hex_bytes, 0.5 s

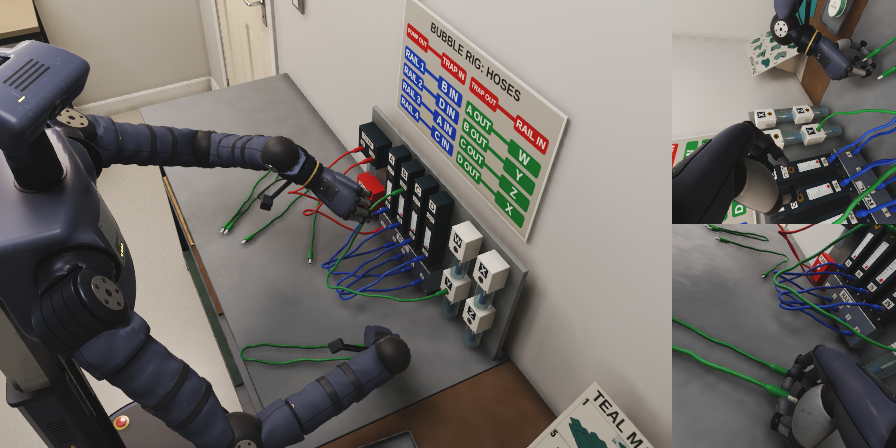R 67 1134 704, -15 99 1, 9 0 100, 1, tips 18 35 106, 19 56 108, 7 44 63, -10 41 57, -21 41 52. L 58 871 904, 61 68 40, -55 0 84, 11, tips 15 -28 124, 15 -66 125, 6 -43 74, -10 -40 66, -21 -39 59. Base. Camera 1157, 0 71 71, 100 0 0

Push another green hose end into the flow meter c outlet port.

7E67917FC7F37FF855FFF8028777B780F7997B580080380D7F98207EF7F78098028727F57C0815801814E1D800800800800800800800800800800800800800800800800800800
